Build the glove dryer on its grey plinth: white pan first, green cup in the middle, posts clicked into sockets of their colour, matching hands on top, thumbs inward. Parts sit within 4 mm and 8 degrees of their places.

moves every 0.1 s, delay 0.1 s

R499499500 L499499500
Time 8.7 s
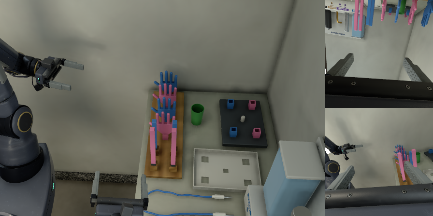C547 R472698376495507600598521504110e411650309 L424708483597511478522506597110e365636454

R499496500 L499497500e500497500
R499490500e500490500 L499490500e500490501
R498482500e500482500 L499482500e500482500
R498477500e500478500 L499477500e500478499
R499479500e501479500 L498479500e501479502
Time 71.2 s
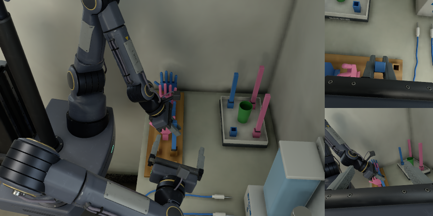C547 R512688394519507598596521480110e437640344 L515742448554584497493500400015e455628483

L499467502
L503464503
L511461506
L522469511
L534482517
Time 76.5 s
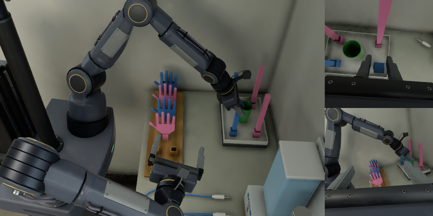C547 R512688394519507598596521480110e436640344 L575739469555584496493500400039e483642489

hold
L495495501
L490484501
L481474501500497500500
L470469501500491500500
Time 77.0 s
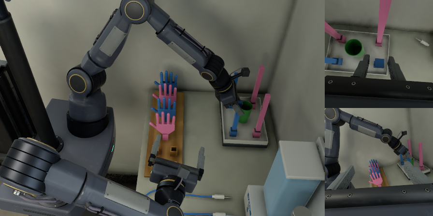C547 R512688394519507598596521480110e436640344 L573735469554584497494500400040e481640490

L459471502500483500540
L452478504500474500540
L449487509500468500540e465484483
L450494516500466501540e472489489
L451498525500465501529
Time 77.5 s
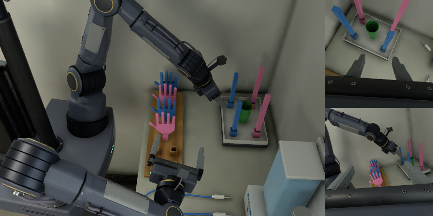C547 R512688394519507598596521480110e436640344 L550724472552584518534499406066e462630485

L452501532500465501500
L453504536500464500500
L453507539500464500500
L454508537500465501500
L453509535500465501500
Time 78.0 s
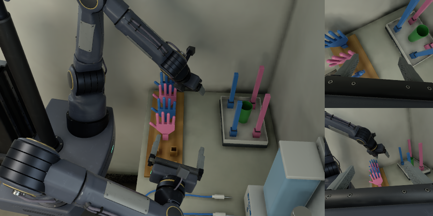C547 R512688394519507598596521480110e437640344 L526726489531584544583499444088e452627485

L454512531500467501500
L456516528500469500500
L466521523500476500500
L483525516500488501500
L495527511500496501500
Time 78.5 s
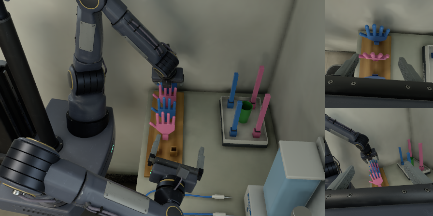C547 R512688394519507598596521480110e437640344 L506735504505585553600499492088e451626485

L499528509
L499528509
L499526508
L499518506
L499509503
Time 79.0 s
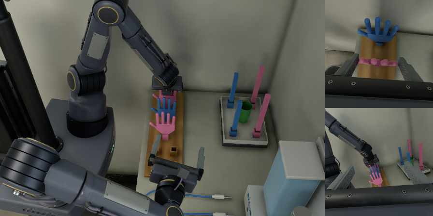C547 R512688394519507598596521480110e436640344 L506749508503585553600500494088e463631474

hold
hold
hold
L500499500500500500478
hold
hold
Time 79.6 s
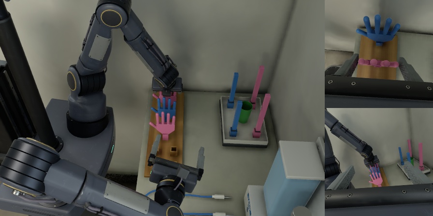C547 R512688394519507598596521480110e436640344 L506750508503585553600500494088e466632473

hold
hold
hold
L499493501
L499482501
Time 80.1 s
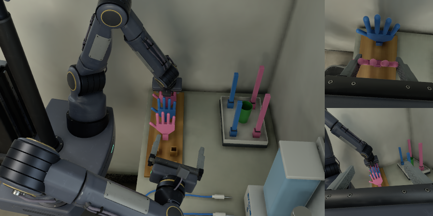C547 R512688394519507598596521480110e436640344 L506750508503585553600500494073e466632473

L500471500500500499504
L500465500
L505461498500504500500
L515456495500510500500
L527457490500517500500
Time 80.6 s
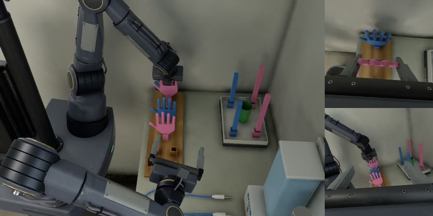C547 R512688394519507598596521480110e437640344 L507735508505585552600499491073e452627485

L538465486501524500500
L547473481501528500500
L549479480501527500500
L551480479500526500500
L549480479500524499500
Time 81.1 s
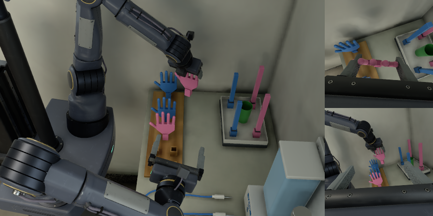C547 R512688394519507598596521480110e437640344 L530717498527585545585500448073e449626491

L548479479500523499500
L547478479500521499500
L546477480500520500500
L546476480500520500500
L546475480500521499500
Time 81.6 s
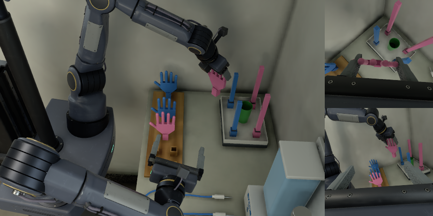C547 R512688394519507598596521480110e436640344 L555706487542585531559500419073e458628486

L546474479500522499500
L545475479500522500500
L545476479500522500500
L545477480500523499500
L545477479500524499500
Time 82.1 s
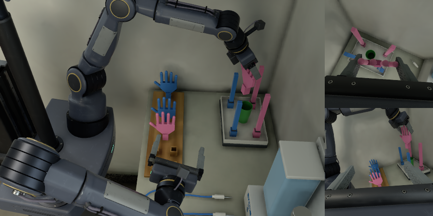C547 R512688394519507598596521480110e436640344 L580694475551585513523500403073e472634484

L538483482500522499500
L528493487500517499500
L517498492500510499500
L506500497500504499500
L500499499
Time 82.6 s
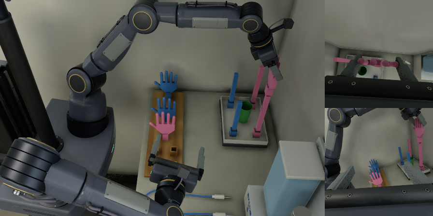C547 R512688394519507598596521480110e436640344 L596689468553585497494500400073e487645484

hold
hold
L499505501
L498511501
L498515501
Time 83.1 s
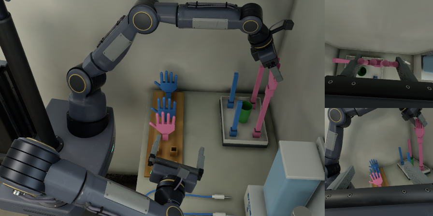C547 R512688394519507598596521480110e436640344 L596690467553585497493500400073e487645484

L499515500
L499514500
L499513501
L498508501
hold
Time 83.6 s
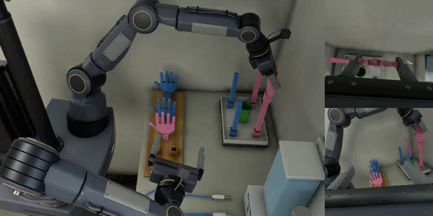C547 R512688394519507598596521480110e436640344 L596698468553585497493500400073e487645484

hold
hold
L499500500500500500515
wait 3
L499499501
hold
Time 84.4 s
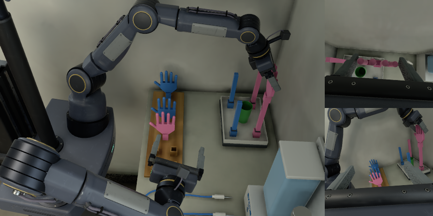C547 R512688394519507598596521480110e436640344 L596698467553585497494500400088e487645484

L495492501
L490481501
L479472504500498500500
L468471510500494500500
L458481517500488501500
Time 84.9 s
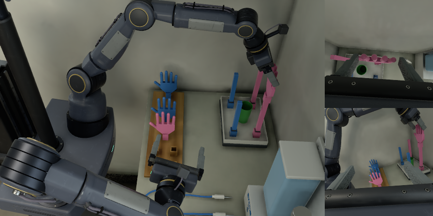C547 R512688394519507598596521480110e436640344 L592692468553584497495500400088e483642485

L452499523499482501500
L451514527499478501500
L452523529500476501500
L454527529500476501500
L454530529500476501500
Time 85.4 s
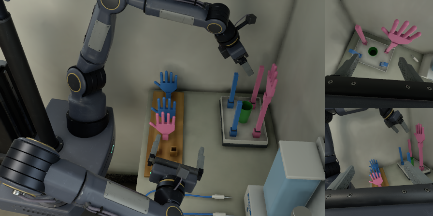C547 R512688394519507598596521480110e436640344 L569693480551585514527500404088e463631490

L455529530500476501500
L454527530500475501500
L453526530500474501500
L452525531499473501500
L452525532499472500500
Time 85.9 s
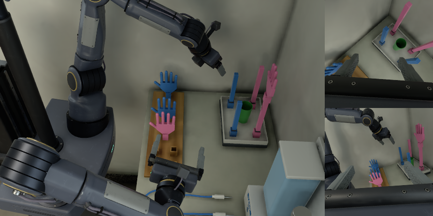C547 R512688394519507598596521480110e437640344 L545708496539586534566500424088e452628495

L453525531499473500500
L453526531500473501500
L453527531500473501500
L455528530499474500500
L458530529499476500500
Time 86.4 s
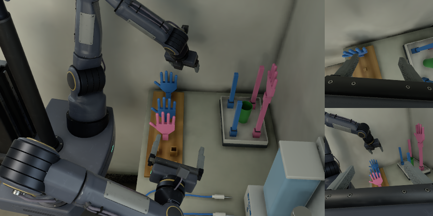C547 R512688394519507598596521480110e437640344 L523721511520586547592500460088e447627500

L467530524499481501500
L481529517500489501500
L491529512500495500500
L496531509e531505475
L499530509e533508476
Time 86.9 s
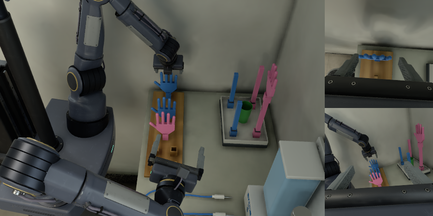C547 R512688394519507598596521480110e437640344 L507738524504587550600500493088e454628496

L500528508500500500500
L499520506
L499510503
hold
hold
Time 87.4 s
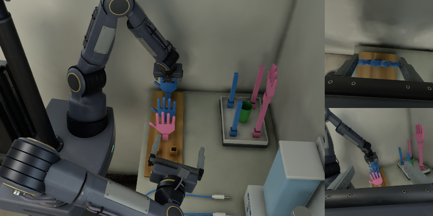C547 R512688394519507598596521480110e436640344 L507750528503587550600500493088e467632487

hold
hold
hold
L500499500
hold
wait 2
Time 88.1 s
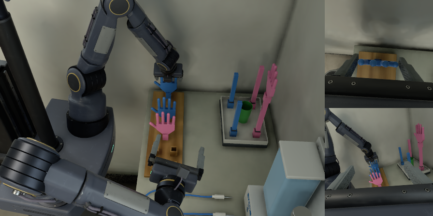C547 R512688394519507598596521480110e436640344 L507750528504587550600500493088e467632487

L499499500500500500478
hold
hold
hold
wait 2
L499494500
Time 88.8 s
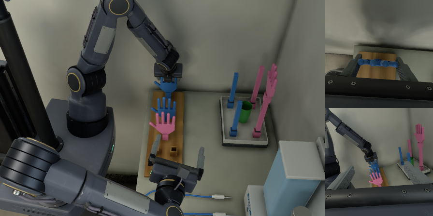C547 R512688394519507598596521480110e436640344 L507750528503587550600500493073e467632487

L499482500500500500504
L499472500
L499466500
L504461497500504500500
L511456491500511500500
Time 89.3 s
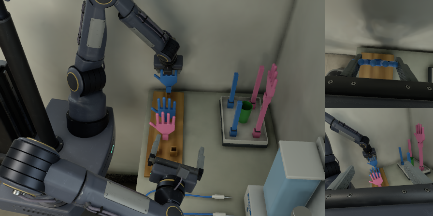C547 R512688394519507598596521480110e436640344 L508738527504587550600500492073e456628494

L520456484500519500500
L529461477501526500500
L535468470501531500500
L537474466500533500500
L537477465500533499500
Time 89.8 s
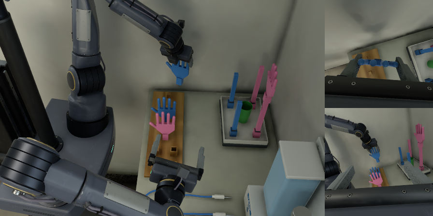C547 R512688394519507598596521480110e437640344 L521718516524587544587500451073e442628507

L537478464500533499500
L538478463500532499500
L538478463500530500500
L538479463500528500500
L538480464500526499500
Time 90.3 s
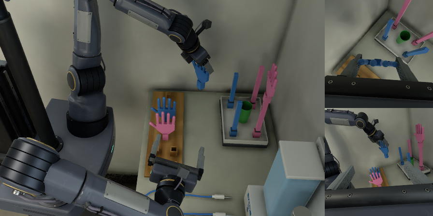C547 R512688394519507598596521480110e437640344 L542707496544587523547500412073e445628503

L538482466500524499500
L540483466500522500500
L541485466500520500500
L541487466500519499500
L536493471500516499500
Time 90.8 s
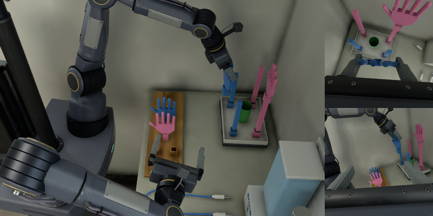C547 R512688394519507598596521480110e436640344 L563698477549587504509500400073e457629493

L526500480500512499500
L515504488500507499500
hold
L500500500500501500500
hold
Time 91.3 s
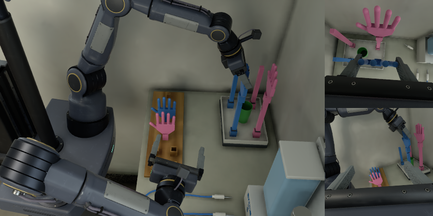C547 R512688394519507598596521480110e436640344 L573699469550586497494500400073e468633488

L499499501
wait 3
L498499501
hold
L498499500
hold
hold
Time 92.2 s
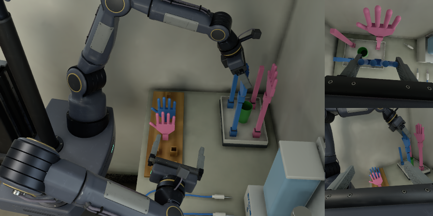C547 R512688394519507598596521480110e436640344 L573699469550587497493500400073e468633488

L499500501
L499503500
L499507500
L499511500
L498514501
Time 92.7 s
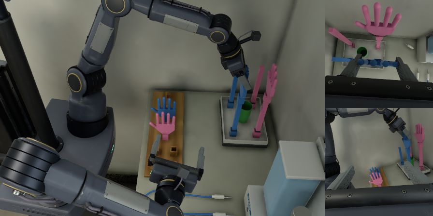C547 R512688394519507598596521480110e436640344 L573701469550586497493500400073e468633488

L499514501
L499513500
L499512500
hold
L498502501
